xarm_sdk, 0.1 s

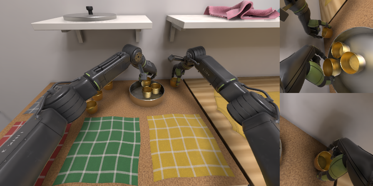R 715 -255 841, 0 5 -100, 100 1 0, 48, tips 15 4 124, 15 90 125, 6 44 74, -10 40 66, -22 39 59. L 675 -72 875, 41 15 -90, -34 94 0, 35, tips 15 -13 124, 15 -80 125, 6 -45 62, -10 -42 56, -22 -42 51. Base. Head -3 38. Camera 110 -6 1222, 79 -4 -62, -5 -100 0
right.set_servo_cartesian([714.6, -255.1, 840.8, -179.8, -2.8, 90.7])
right.set_gripper_position(429)
right.move_thumb(15.0, 3.7, 124.3)
right.move_index(15.3, 90.5, 125.3)
right.move_middle(6.3, 43.8, 74.0)
right.move_ring(-9.7, 40.1, 65.7)
right.move_little(-21.5, 38.7, 59.1)
left.set_servo_cartesian([674.9, -72.5, 875.4, -179.9, 25.7, -160.1])
left.set_gripper_position(308)
left.move_thumb(15.0, -13.0, 124.2)
left.move_index(14.9, -80.2, 125.4)
left.move_middle(6.3, -45.3, 62.4)
left.move_ring(-10.0, -42.4, 56.0)
left.move_little(-21.9, -42.1, 50.9)
base.move(0.0, 0.0, 0.0)
head.move(-3.0, 38.0)

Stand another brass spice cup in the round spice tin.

right.set_servo_cartesian([714.6, -254.9, 840.8, -179.8, -2.9, 90.7])
right.set_gripper_position(428)
right.move_thumb(15.1, 3.3, 124.3)
right.move_index(15.4, 90.7, 125.3)
right.move_middle(6.3, 43.8, 74.2)
right.move_ring(-9.8, 40.5, 64.9)
right.move_little(-21.3, 38.8, 59.2)
left.set_servo_cartesian([673.7, -72.4, 870.7, -179.9, 25.7, -160.1])
left.set_gripper_position(170)
left.move_thumb(16.1, -27.1, 122.8)
left.move_index(16.2, -65.2, 123.4)
left.move_ring(-10.5, -41.9, 56.5)
left.move_little(-21.6, -42.1, 50.9)
base.move(-0.2, 0.2, 0.0)
